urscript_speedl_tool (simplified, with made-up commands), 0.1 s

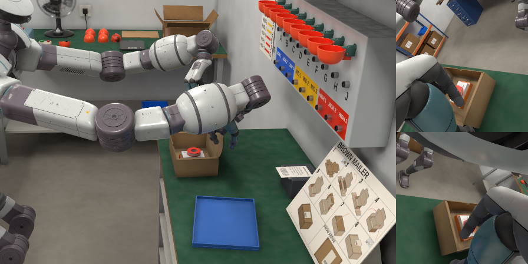R 121 771 1627, 13 97 20, -84 -1 55, 25, tips 21 26 153, 22 87 154, 8 54 93. L 31 775 2023, 18 98 -12, 47 2 88, 22, tips 22 -28 153, 22 -87 155, 9 -54 93. Base. Camera 952, 2 41 91, 100 -4 0

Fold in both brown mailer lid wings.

right: speedl(in_tool([-0.002, -0.008, 0.000, 0.01, -0.07, -0.04]), a=5)
right: rq_move(211)
right: set_thumb([0.000, 0.016, -0.003])
right: set_index([0.002, -0.029, -0.003])
right: set_middle([0.000, 0.000, 0.000])
left: speedl(in_tool([-0.061, 0.056, 0.008, 0.11, 0.05, 0.50]), a=5)
left: rq_move(208)
left: set_thumb([0.000, 0.000, 0.000])
left: set_index([0.000, 0.000, 0.000])
left: set_middle([0.000, 0.000, 0.000])
set_base([0.000, 0.000, 0.00])
